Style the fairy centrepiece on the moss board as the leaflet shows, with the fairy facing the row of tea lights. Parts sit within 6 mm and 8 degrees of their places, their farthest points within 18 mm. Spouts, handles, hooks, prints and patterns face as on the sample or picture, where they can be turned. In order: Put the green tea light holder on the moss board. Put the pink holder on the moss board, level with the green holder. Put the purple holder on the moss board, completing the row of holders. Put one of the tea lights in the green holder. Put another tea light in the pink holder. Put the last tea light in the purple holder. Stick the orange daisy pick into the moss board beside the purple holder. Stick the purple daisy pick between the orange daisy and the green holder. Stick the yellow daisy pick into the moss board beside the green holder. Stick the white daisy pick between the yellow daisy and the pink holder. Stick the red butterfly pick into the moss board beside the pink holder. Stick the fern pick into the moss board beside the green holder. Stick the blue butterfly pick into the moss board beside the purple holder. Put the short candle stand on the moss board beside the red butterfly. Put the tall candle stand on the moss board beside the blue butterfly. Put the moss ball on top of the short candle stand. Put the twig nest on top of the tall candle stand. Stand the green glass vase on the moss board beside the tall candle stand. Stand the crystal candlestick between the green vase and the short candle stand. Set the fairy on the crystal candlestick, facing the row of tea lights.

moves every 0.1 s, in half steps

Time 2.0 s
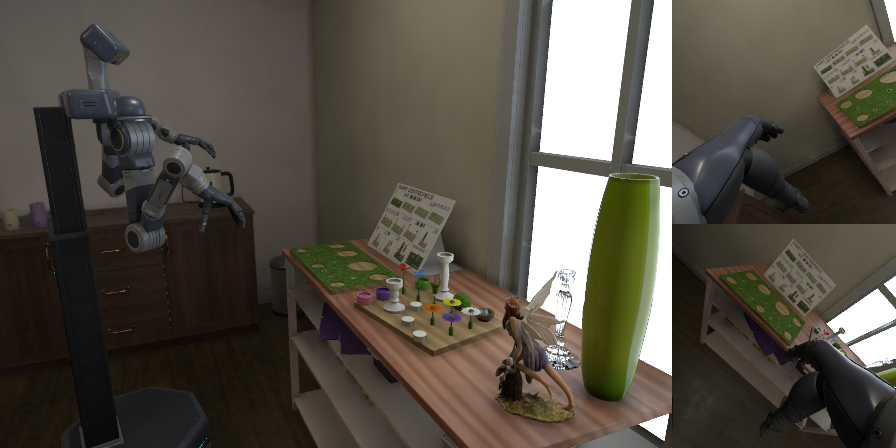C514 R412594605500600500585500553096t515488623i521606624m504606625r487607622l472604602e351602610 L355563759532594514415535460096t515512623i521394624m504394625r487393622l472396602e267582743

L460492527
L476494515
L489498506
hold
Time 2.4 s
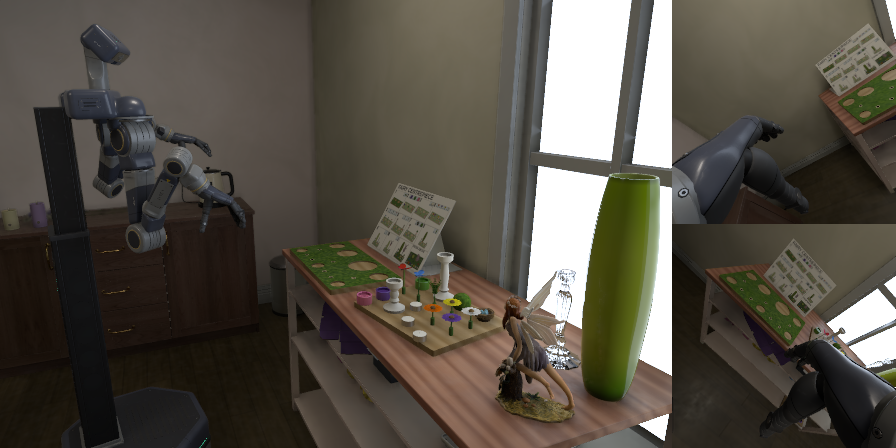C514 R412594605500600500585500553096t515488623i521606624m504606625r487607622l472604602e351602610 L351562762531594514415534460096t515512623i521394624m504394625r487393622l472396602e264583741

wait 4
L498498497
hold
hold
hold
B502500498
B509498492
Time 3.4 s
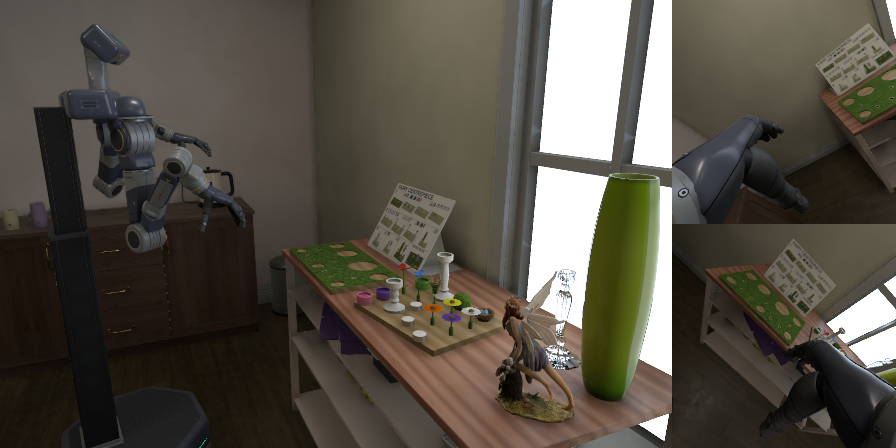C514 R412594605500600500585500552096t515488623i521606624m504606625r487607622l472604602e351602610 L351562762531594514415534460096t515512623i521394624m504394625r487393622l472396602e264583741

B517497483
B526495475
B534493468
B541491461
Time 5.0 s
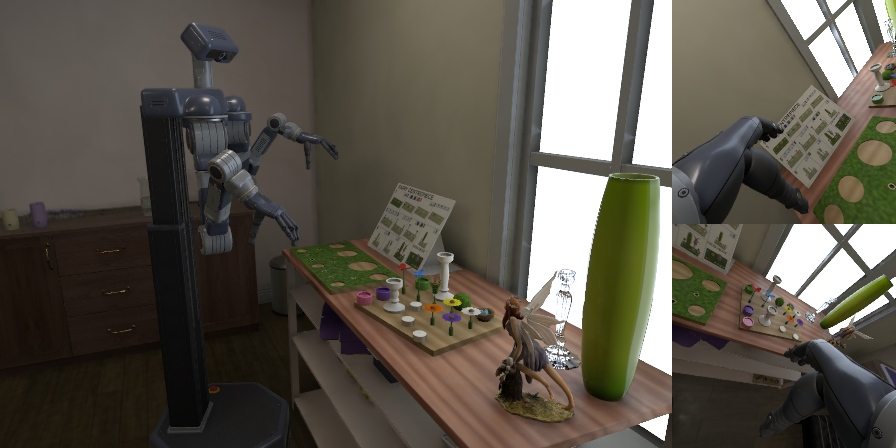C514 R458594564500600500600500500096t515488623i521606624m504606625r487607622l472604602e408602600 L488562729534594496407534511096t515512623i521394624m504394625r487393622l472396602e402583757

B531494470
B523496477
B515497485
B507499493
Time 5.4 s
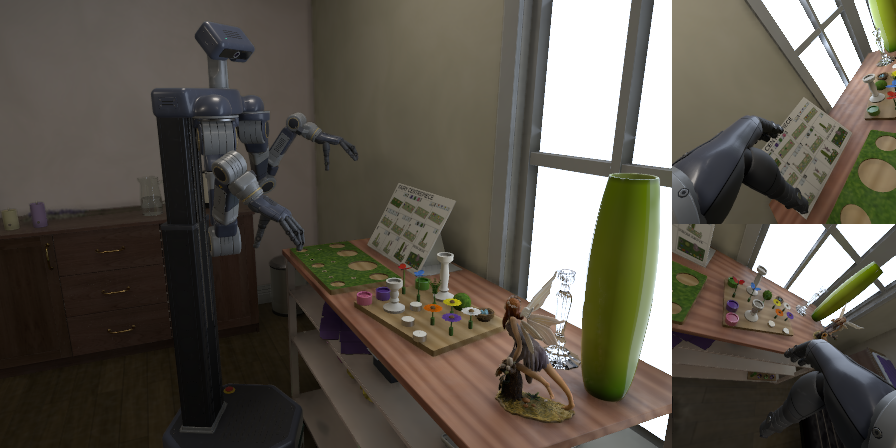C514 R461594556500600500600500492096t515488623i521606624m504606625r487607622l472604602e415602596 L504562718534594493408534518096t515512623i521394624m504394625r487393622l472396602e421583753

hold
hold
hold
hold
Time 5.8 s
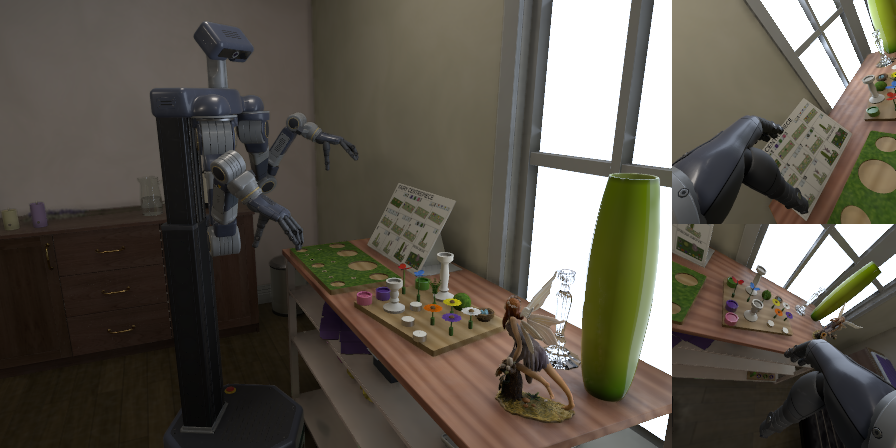C514 R461594556500600500600500492096t515488623i521606624m504606625r487607622l472604602e415602596 L504562719534594493408535518096t515512623i521394624m504394625r487393622l472396602e422583753

hold
hold
L497498500
hold
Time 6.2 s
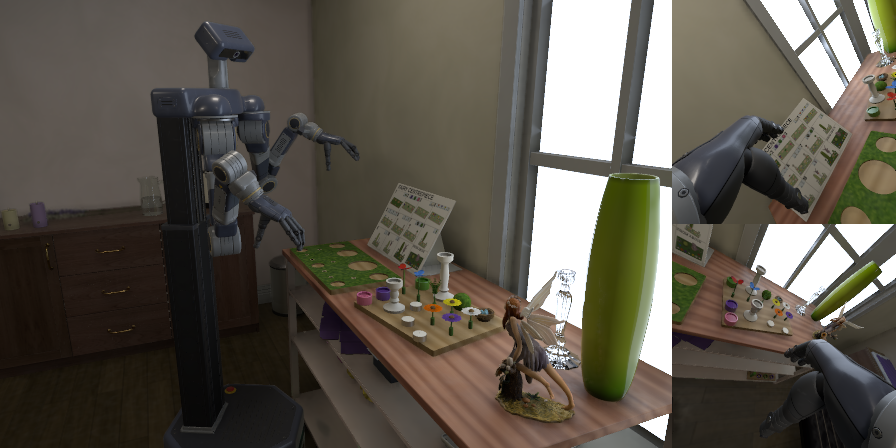C514 R462594556500600500600500492096t515488623i521606624m504606625r487607622l472604602e415602596 L505562718534594493408534518096t515512623i521394624m504394625r487393622l472396602e422583753

hold
hold
R499508498e500508500 L499506498e500508500
R499522498e500522500 L499522498e500522500
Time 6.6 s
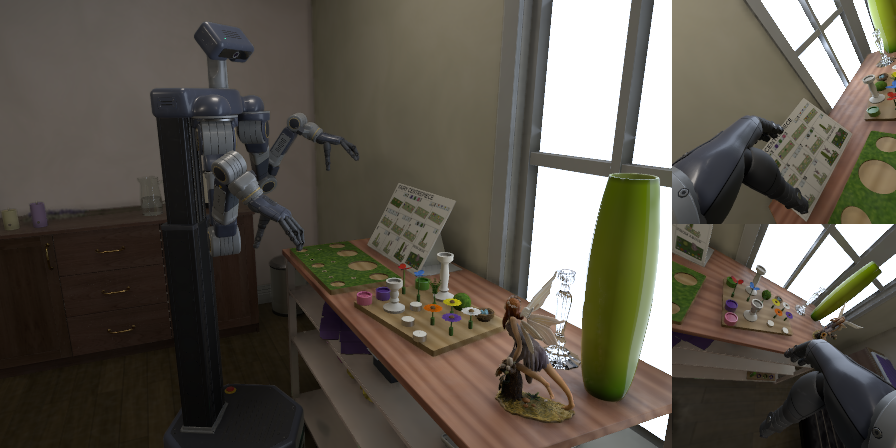C514 R461595556500600500600500492096t515488623i521606624m504606625r487607622l472604602e415603596 L505562719534594493408535518096t515512623i521394624m504394625r487393622l472396602e422584753

R498538501e500536503 L497538500e498538497
R498546501e498542507 L497546500e497548492
R497548500e497542510 L497548500e496550491
R497544500e498540507 L497544500e496546495
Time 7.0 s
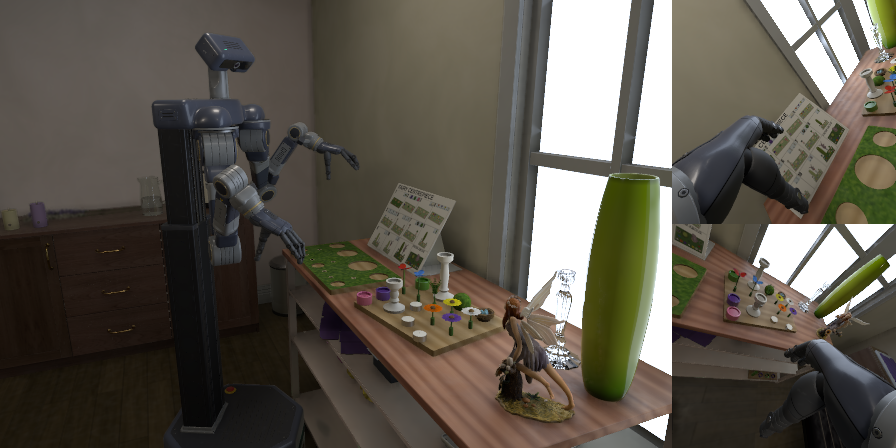C514 R461605556500600500600500492096t515488623i521606624m504606625r487607622l472604602e415611598 L505572718534594493408534518096t515512623i521394624m504394625r487393622l472396602e421593751

R497534500e502540493 L497532500e503534508
R497518500e505532484 L497516500e510518517
hold
hold
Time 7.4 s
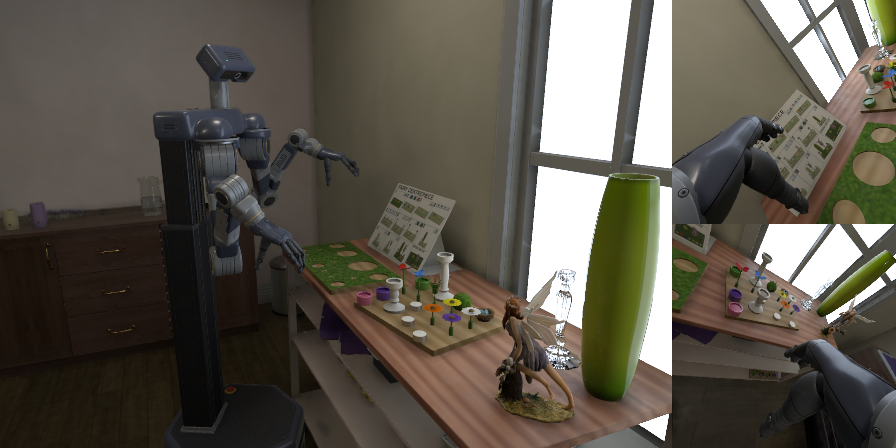C514 R461609556500600500600500492096t515488623i521606624m504606625r487607622l472604602e415618596 L505577719534594493408535518096t515512623i521394624m504394625r487393622l472396602e422598753

hold
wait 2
R499500498
hold
hold
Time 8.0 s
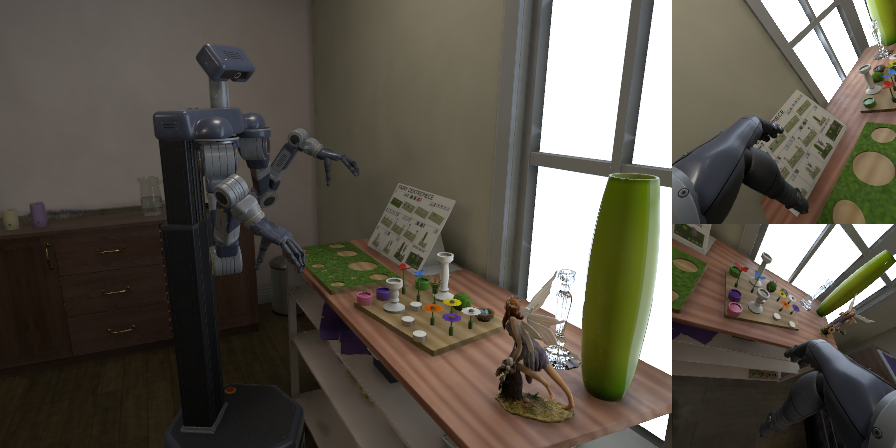C514 R461609556500600500600500492096t515488623i521606624m504606625r487607622l472604602e415618596 L505577719534594493408534518096t515512623i521394624m504394625r487393622l472396602e422598753

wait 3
Ri501500500r500489501l500498501
Ri502500500m501500500r500458494l502476507
Rm502500500r502436467l506446496
Ri502500500m502500500r503447447l507438468
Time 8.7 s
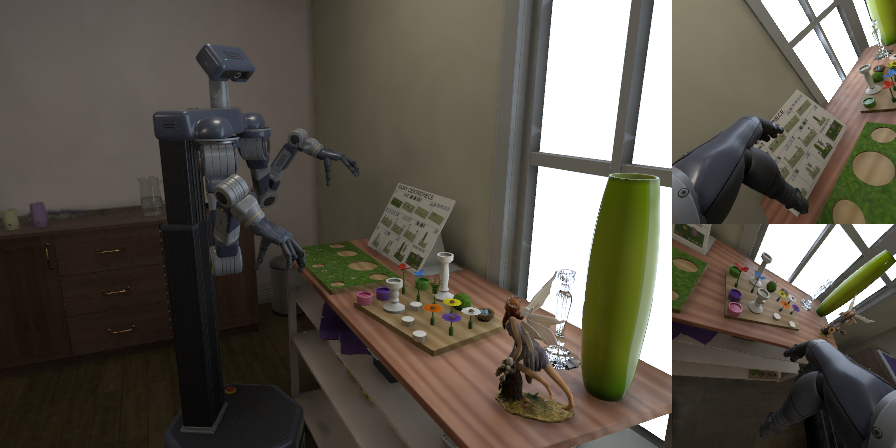C514 R461609556500600500600500492096t515488623i523605624m505606625r488552605l475565607e415618596 L505577719534594493408534518096t515512623i521394624m504394625r487393622l472396602e422598753

Rr502475452l504460454
Rl502486464
Rr500500493
Rt500501500i500499500m500499500r500500497l501501493
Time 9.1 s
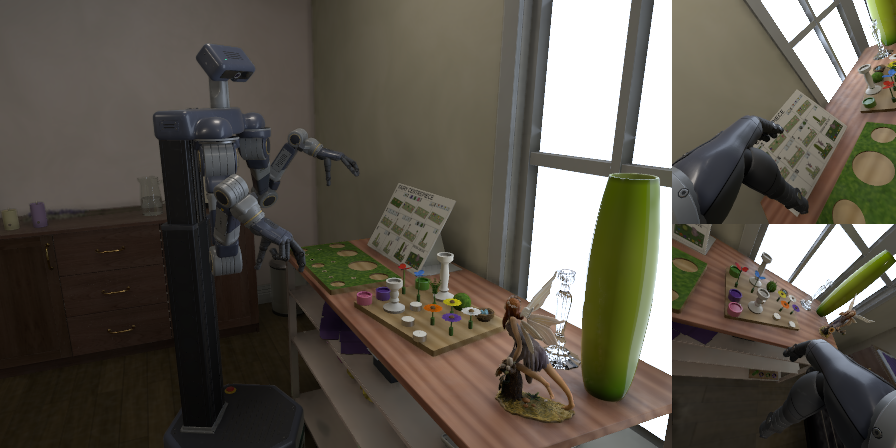C514 R461609556500600500600500492096t515488623i524605624m506606625r490540567l478538564e415618596 L505577719534594493408534518096t515512623i521394624m504394625r487393622l472396602e422598753

R506500505t500509501i500488501m500491500
R522500516t500511501i500485501m500488500
R542500529t500515501i500486500m500488500l500500499
R556500538t500513500i500489500m500488500
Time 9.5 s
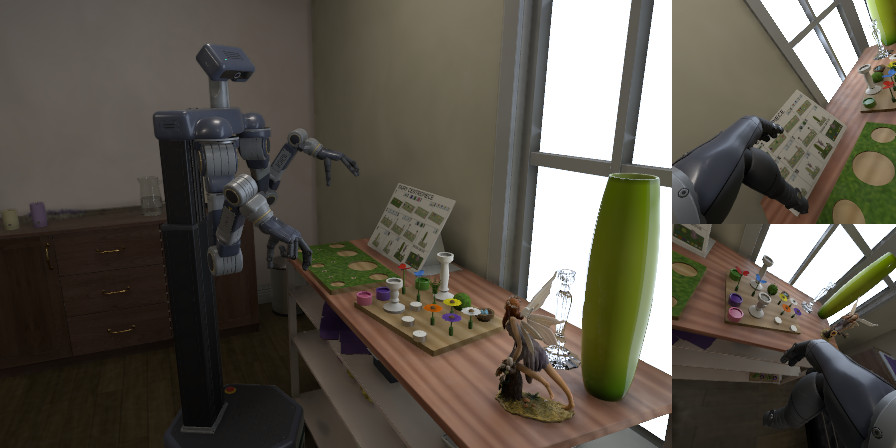C514 R468610561499600500600501492076t515501624i524590625m506594625r490540566l479539559e415618596 L505577719534594493408534518096t515512623i521394624m504394625r487393622l472396602e422598753

R568500547500498500500t500506500i500495500m500489500
R580500553t500506500i500496500m500495500
R586500558500498497500t500503500i500499500m501500500
R587500560500496497500t500509500i500497500m500499500
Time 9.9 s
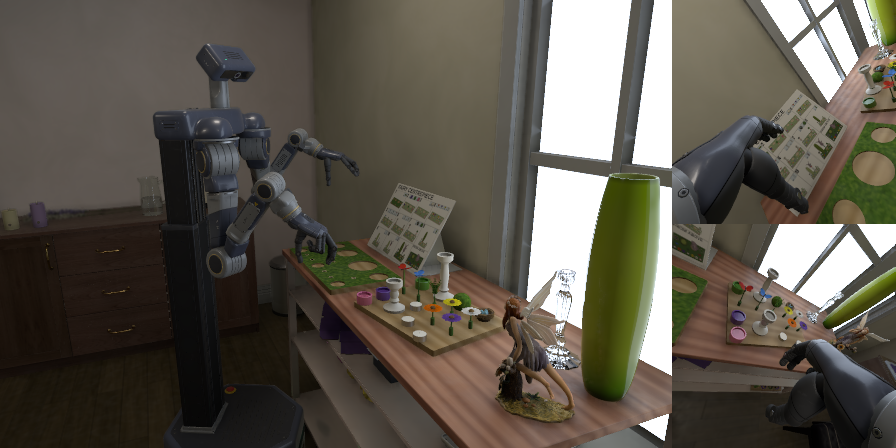C514 R487610573499600500600501494063t515508624i524585625m506587625r490540566l478539559e417618593 L505577719534594493408534518096t515512623i521394624m504394625r487393622l472396602e422598753

R587500560t500501500i500499500m500499500
R588500557500498500500t500507500i500496500m500495500r500500499l501500499
R588500557t500497500i500501500m500498500r500500501l501500500
R586500558500496497500t500498500r500500501
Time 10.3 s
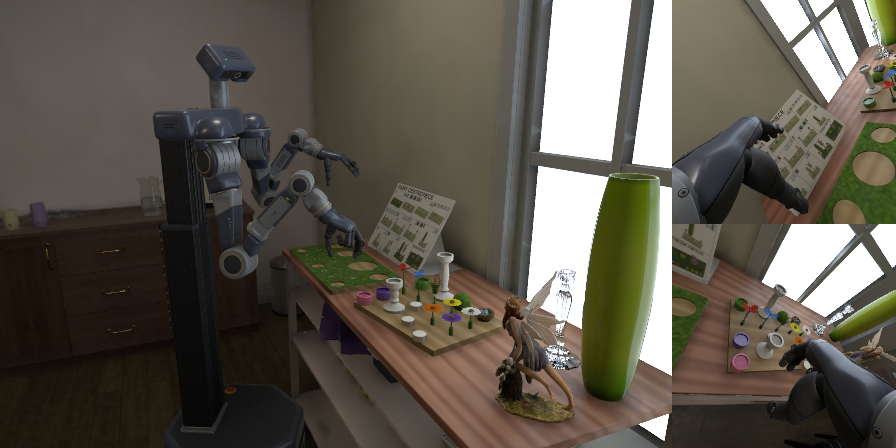C514 R506610586499600500600501496056t515512624i524583625m506584625r490540566l479539559e428616585 L505577719534594493408534518096t515512623i521394624m504394625r487393622l472396602e422598753

R586500558r500500501
R588500557500498497500
R588500557502498499500
R588500557502496499500e572468489
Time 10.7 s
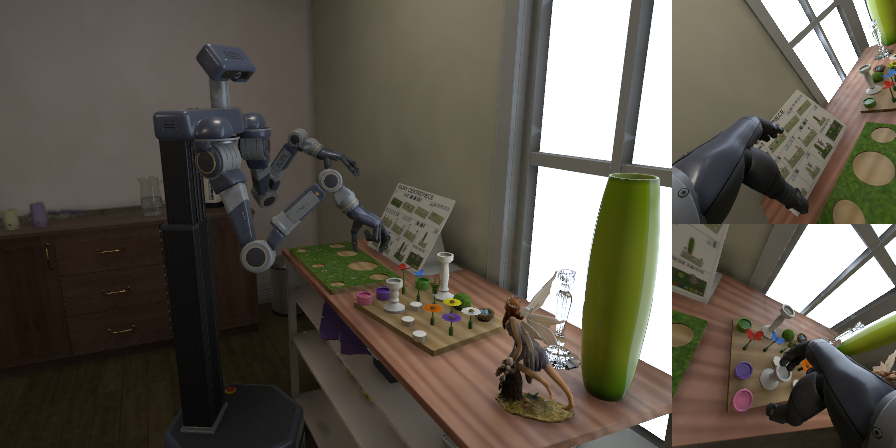C514 R526610599499600500600501498060t515510624i524584625m506584625r490540566l479539559e443610581 L505577719534594493408535518096t515512623i521394624m504394625r487393622l472396602e422598753

R588500557e571464494
R588500557500498497500
R586504558
R585510556502498499500
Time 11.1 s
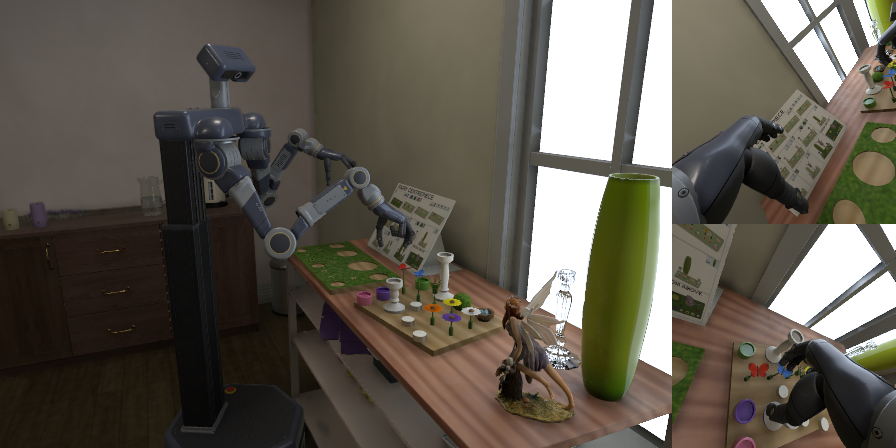C514 R546611613500600500600500500060t515510624i524584625m506584625r490540566l479539559e458602582 L505577719534594493408534518096t515512623i521394624m504394625r487393622l472396602e422598753

R585520554502496499500
R583534550
R571552544502498499500
R560570537
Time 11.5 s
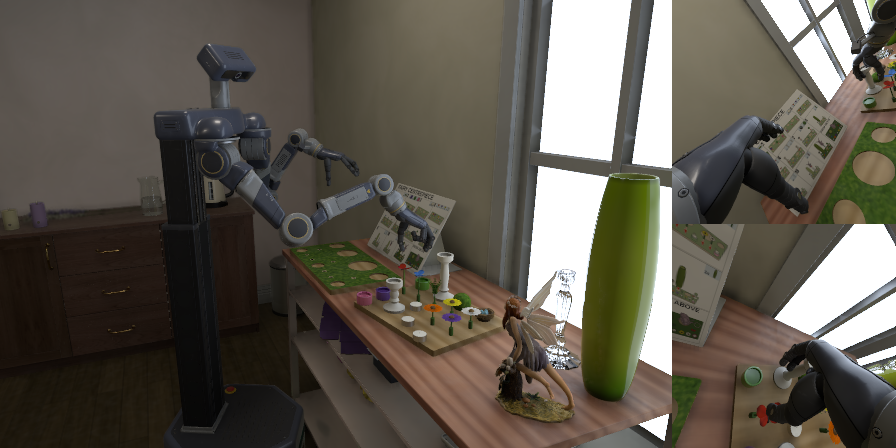C514 R563621624499600500600501502060t515510624i524584625m506584625r490540566l479539559e469594589 L505577719534594493408534518096t515512623i521394624m504394625r487393622l472396602e422598753

R545576526500498497500
R525574514
R511564504
R503550498
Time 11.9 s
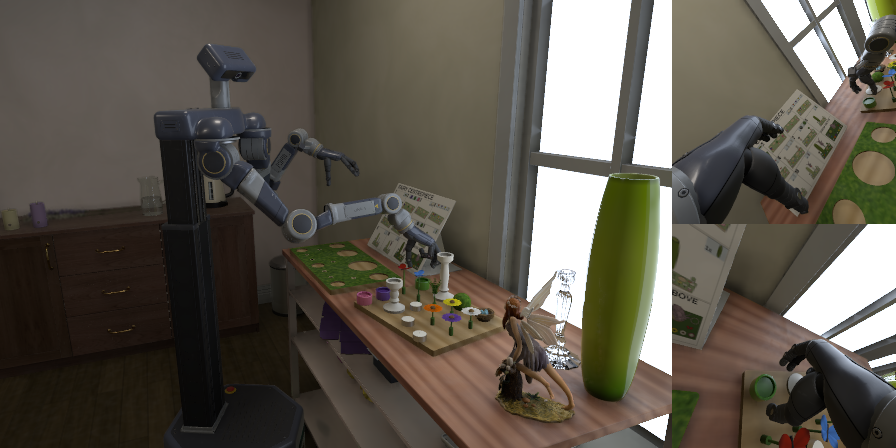C514 R569636628500600500600500503060t515510624i524584625m506584625r490540566l479539559e471592594 L505577719534594493408534518096t515512623i521394624m504394625r487393622l472396602e422598753

R500534497
R499520498
R498508497
hold
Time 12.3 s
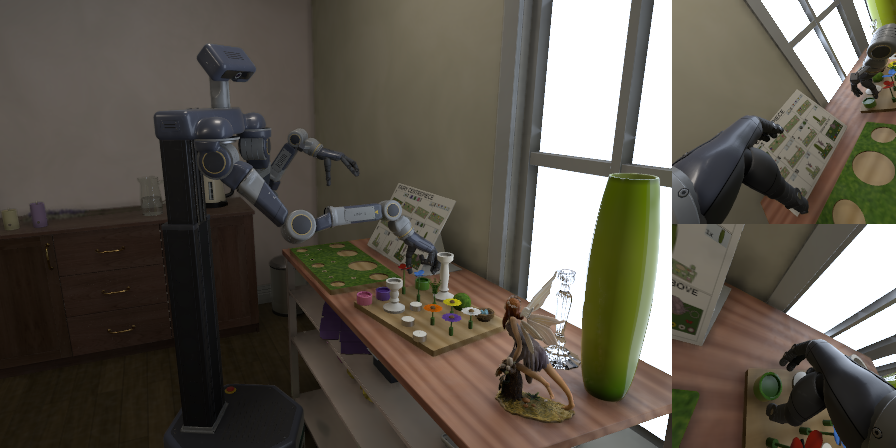C514 R569640628500600500600500503060t515510624i524584625m506584625r490540566l479539559e471593595 L505577719534594493408534518096t515512623i521394624m504394625r487393622l472396602e422598753

hold
hold
R499498498
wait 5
R495496496
hold
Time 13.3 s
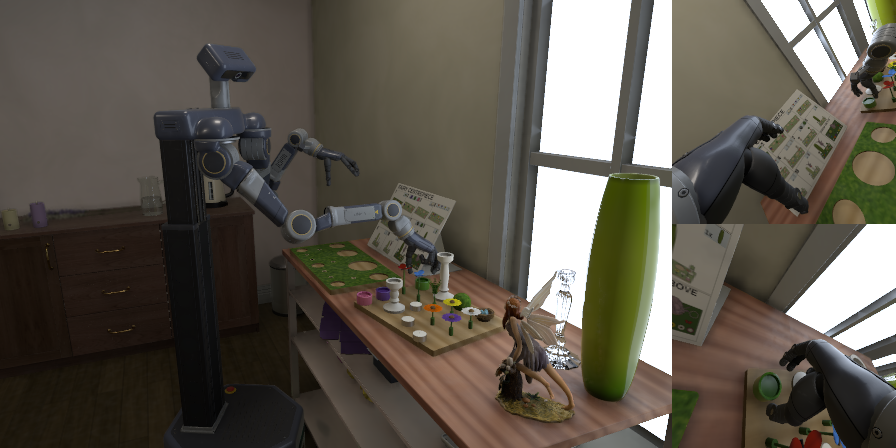C514 R569639628500600500600500503060t515510624i524584625m506584625r490540566l479539559e471593595 L505577719534594493408534518096t515512623i521394624m504394625r487393622l472396602e422598753

hold
R499500498
R499506498
R500512500
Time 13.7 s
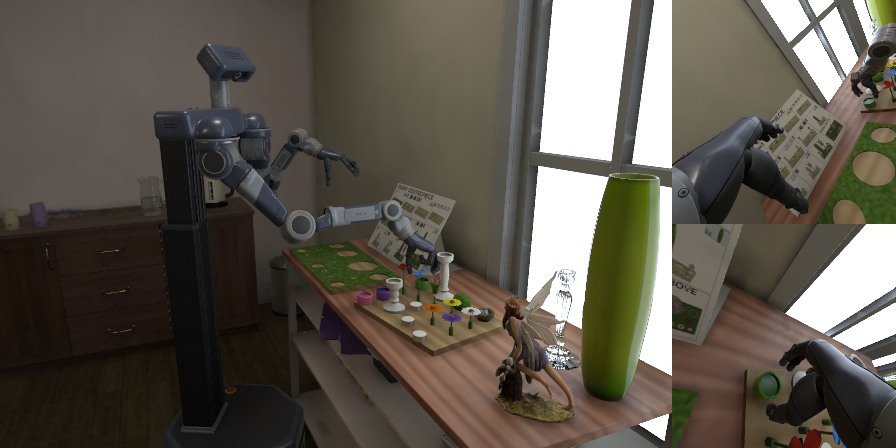C514 R569640627500600500600500503060t515510624i524584625m506584625r490540566l479539559e470593595 L505577719534594493408534518096t515512623i521394624m504394625r487393622l472396602e422598753

R500520500501500502500
R503526500
R502530499
R497528500
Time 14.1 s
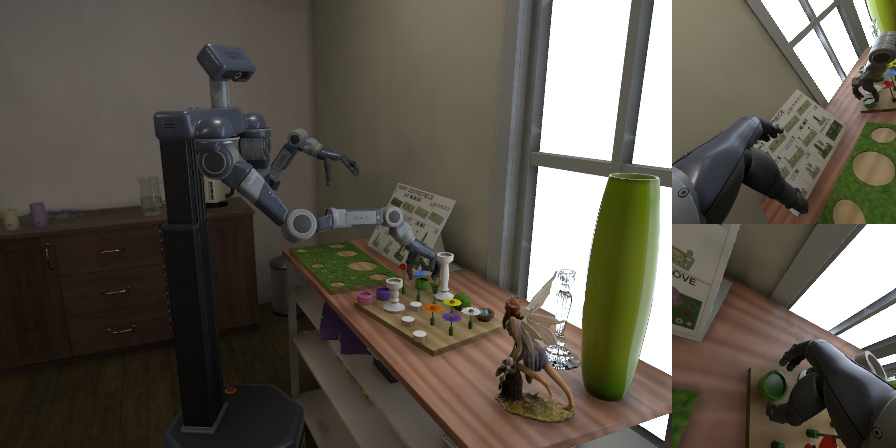C514 R570646628499600500600500503060t515510624i524584625m506584625r490540566l479539559e471592596 L505577719534594493408534518096t515512623i521394624m504394625r487393622l472396602e422598753

R497522500
R497516500
R499506498
hold
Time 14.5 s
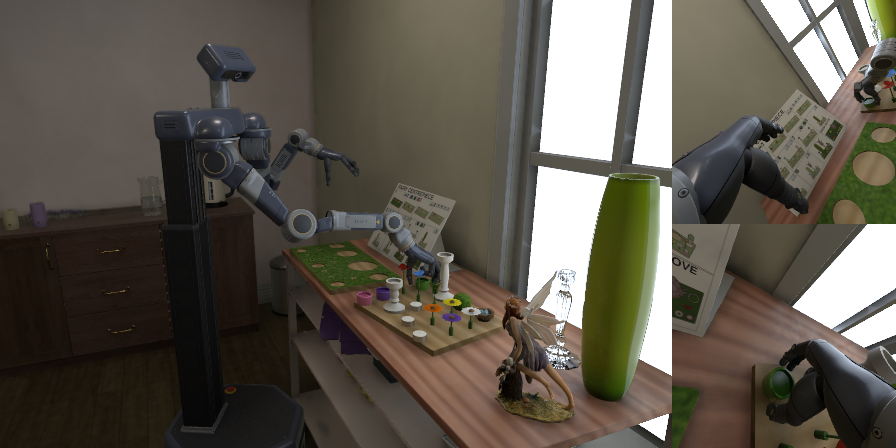C514 R570650628500600500600500503060t515510624i524584625m506584625r490540566l479539559e471593597 L505577719534594493408534518096t515512623i521394624m504394625r487393622l472396602e422598753

hold
Rt500505500i500496500m500496500
Rt500512500i500488500m500488500
Rt500512500i500488500m500488500
Rt500511500i500489500m500489500
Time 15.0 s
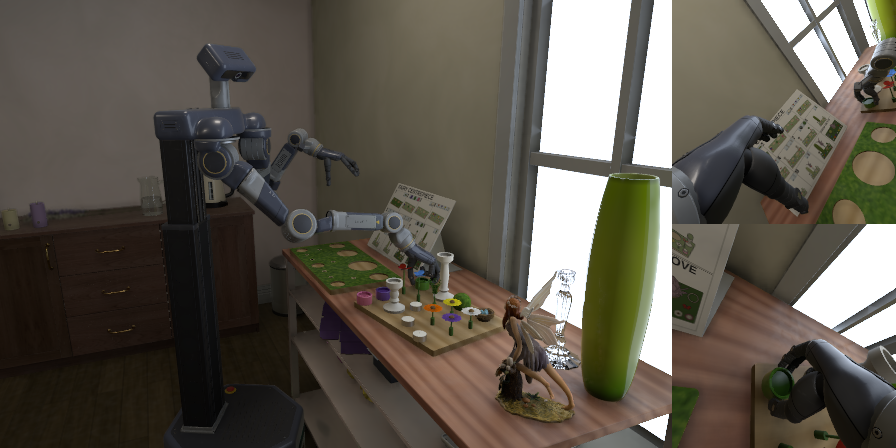C514 R570650628500600500600500503044t515517625i524576626m506575626r490540566l479539559e471593597 L505577719534594493408534518096t515512623i521394624m504394625r487393622l472396602e422598753

Rt500503499i500500499m500500499r500500499
Rt501509498i499498499m500499498r500500497l500500498
Rt501515497i499496499m500497498
Rt501513498r500500497l501500497
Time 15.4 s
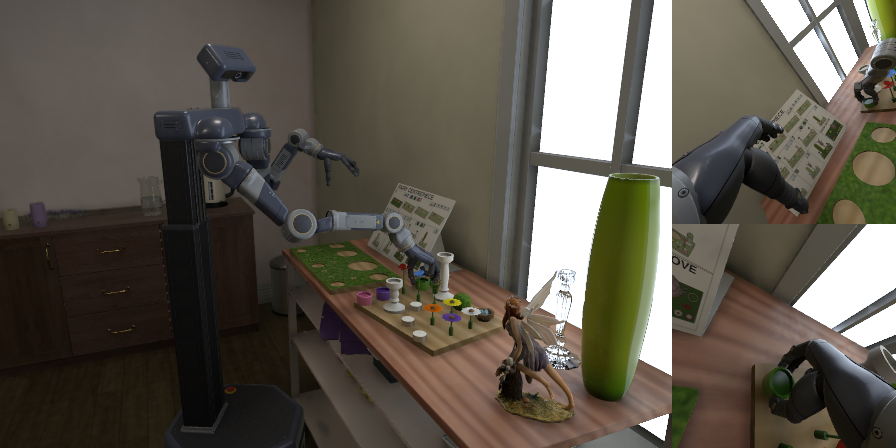C514 R570650628500600500600500503042t515519624i524577625m506576625r490540564l479539558e471593597 L505577719534594493408534518096t515512623i521394624m504394625r487393622l472396602e422598753

R496496498t501513498i499491499m500492499r500500497
R496488498t501513498l501501498
R499478498m500492498r500500497l500500498
R499464498r500500497l500500498
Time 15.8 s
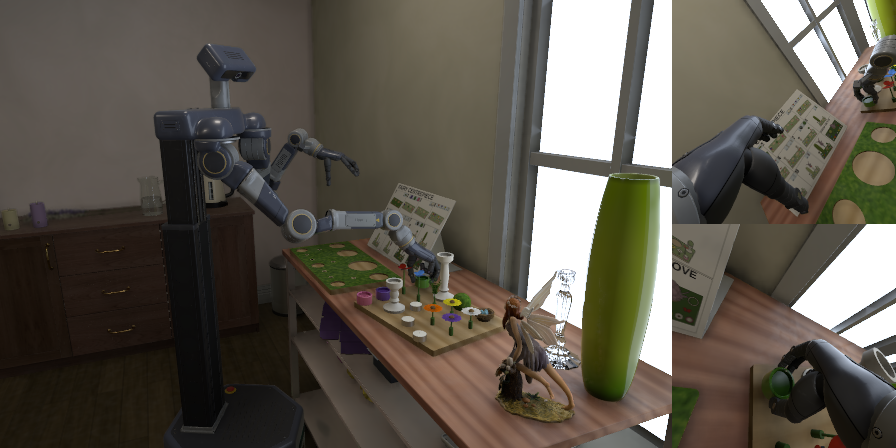C514 R570647628500600500600500503042t515519624i524576625m506575625r490540561l479540555e471593596 L505577719534594493408534518096t515512623i521394624m504394625r487393622l472396602e422598753

R494452502
R478446511r500501497l500501498e496502488
R462446523
R440456537500496500500
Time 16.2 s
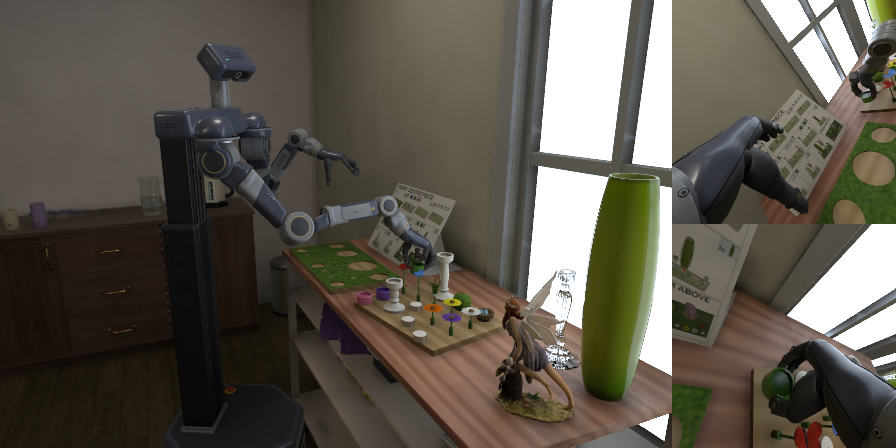C514 R564635632500600500600500503042t515518624i524575625m506574625r490540558l478541553e469594594 L505577719534594493408534518096t515512623i521394624m504394625r487393622l472396602e422598753

R422472549500492500500r500501499l500501498
R414486555500490500500
R413496558500490503500
R413504558500490503500r499501499
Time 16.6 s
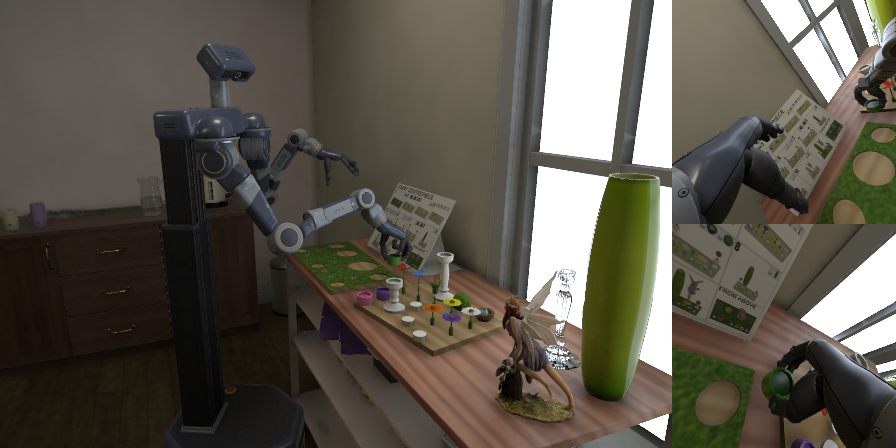C514 R546633644500600500599500510042t515518624i524575625m506574625r490541557l478541551e460602595 L505577719534594493408534518096t515512623i521394624m504394625r487393622l472396602e422598753

R413508558500488500500
R412510556500488500500
R412510556500488500500r500501499
R414510555501490502500e469518506
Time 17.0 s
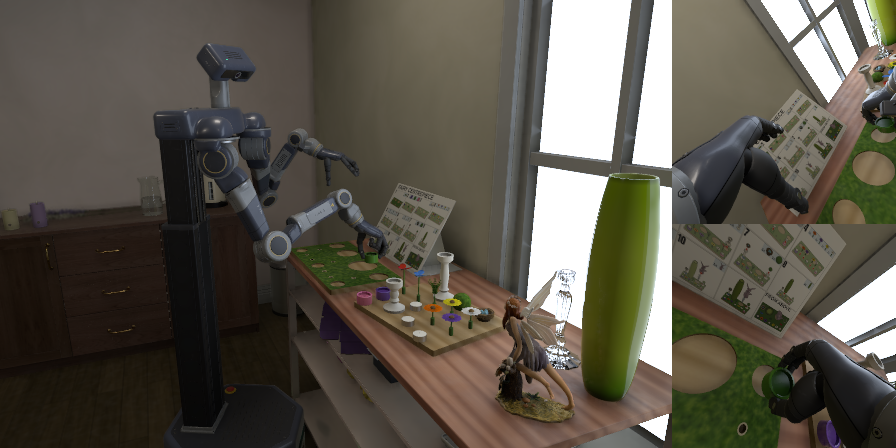C514 R527635657500600500598500519042t515518624i524575625m506574625r490542556l478541551e451609596 L505577719534594493408534518096t515512623i521394624m504394625r487393622l472396602e422598753

R413510558501490502500e474514505
R415510556500488500500
R413510558500488500500
R414510555500490500500
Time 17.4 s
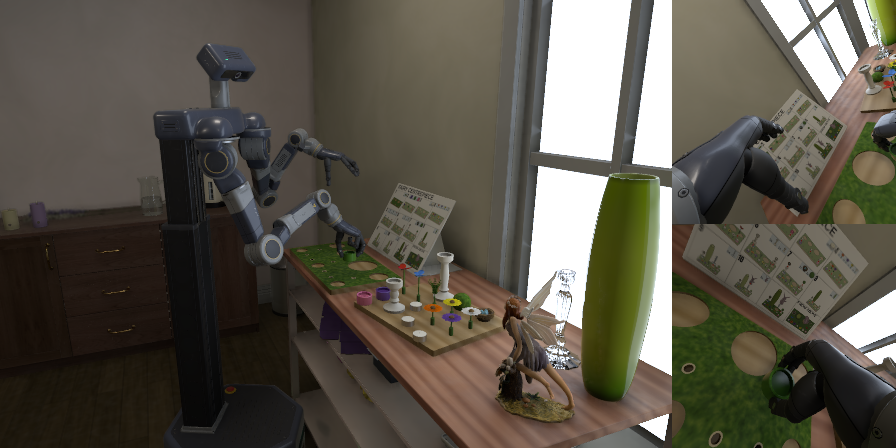C514 R508638670500600500596500527042t515518624i524575625m506574625r490543556l478541551e444612598 L505577719534594493408534518096t515512623i521394624m504394625r487393622l472396602e422598753

R414508555500490500500
R414510555501488502500
R415510554500488503500
R424510549500492500500
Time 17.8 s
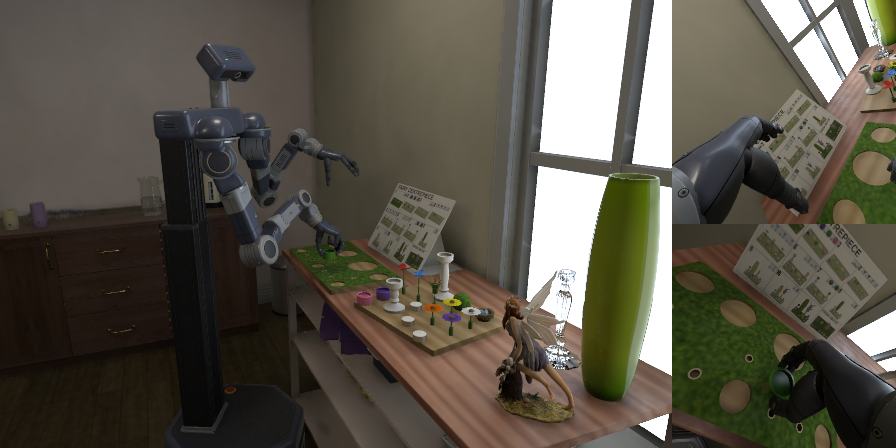C514 R489640682500600500594500535042t515518624i524575625m506574625r490543556l478541551e440613601 L505577719534594493408534518096t515512623i521394624m504394625r487393622l472396602e422598753

R437512540500496500500
R455516526
R472518516500498500500
R484516509
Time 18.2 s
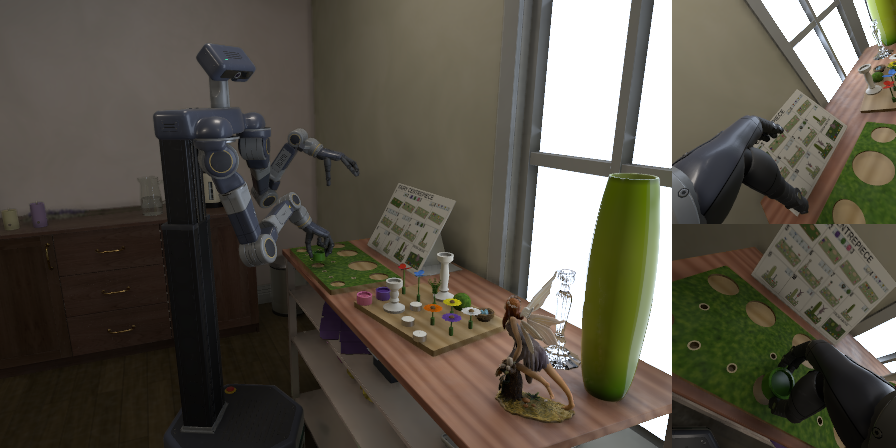C514 R481644688500600500593500537042t515518624i524575625m506574625r490543556l478541551e439613603 L505577719534594493408534518096t515512623i521394624m504394625r487393622l472396602e422598753

R492510503
hold
hold
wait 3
R499506496
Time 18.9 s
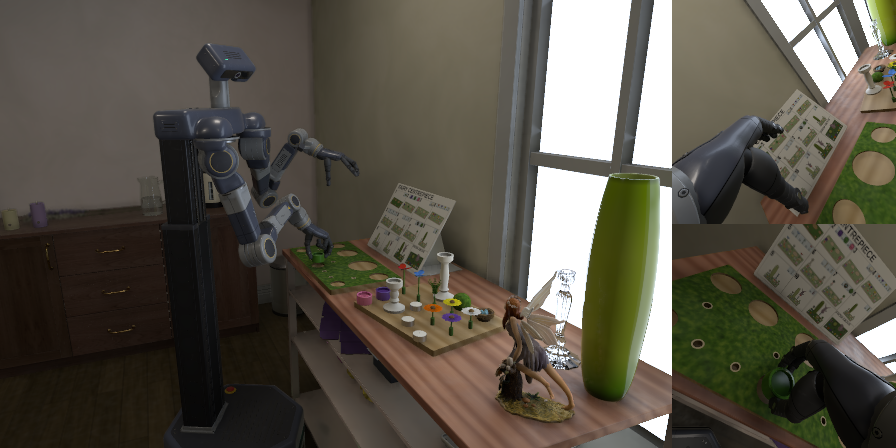C514 R481645688500600500593500537042t515518624i524575625m506574625r490543556l478541551e438614603 L505577719534594493408534518096t515512623i521394624m504394625r487393622l472396602e422598753

R498514494
R498518497
R499518498
R499516498
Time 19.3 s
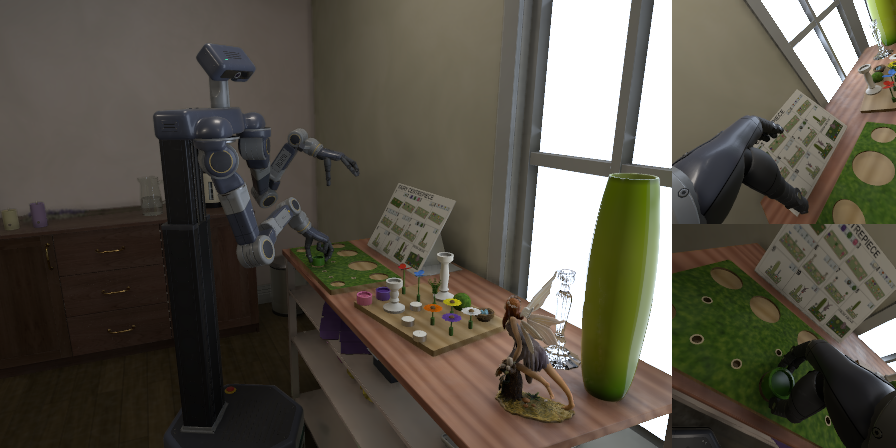C514 R481649687500600500593500537042t515518624i524575625m506574625r490543556l478541551e437614603 L505577719534594493408534518096t515512623i521394624m504394625r487393622l472396602e422598753

R498512497
hold
hold
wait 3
Rt500507499i500496499m500497499
